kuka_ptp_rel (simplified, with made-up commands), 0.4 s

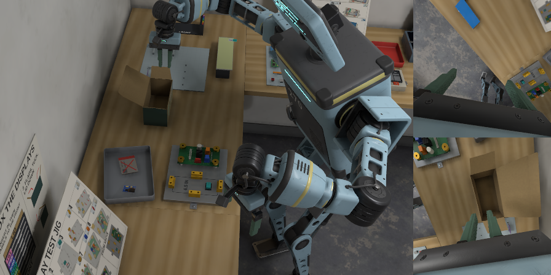R joints 107 76 -75 103 -83 94 -36, 454 -432 218, 6 14 -99, 90 -45 -1, 22. L joints 128 55 -88 89 100 -105 45, 513 361 305, 0 0 -100, 17 -98 0, 110. Torso joints 450. Base. Camera 958 1077 1430, -30 -64 -71, -93 38 5

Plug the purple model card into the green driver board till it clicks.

R: PTP_REL {A1 -1.52, A2 1.79, A3 1.92, A4 -16.14, A5 0.15, A6 1.67, A7 -17.87}
L: PTP_REL {A1 -0.01, A2 -0.01, A3 -0.01, A4 -0.05, A5 -0.01, A6 0.01, A7 -0.04}
